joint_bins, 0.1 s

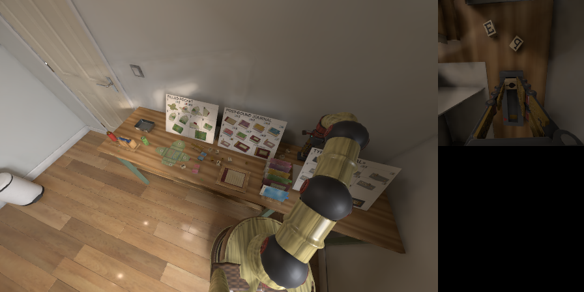R joints 34 48 23 56 -2 59 74, 627 -415 61, -10 3 -99, 95 -30 -10, 30. Torso joints 265. Base. Camera 53 186 928, 58 1 -81, 1 -100 0

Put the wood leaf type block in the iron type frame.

128 129 128 127 128 128 127 51 128 128 128 128
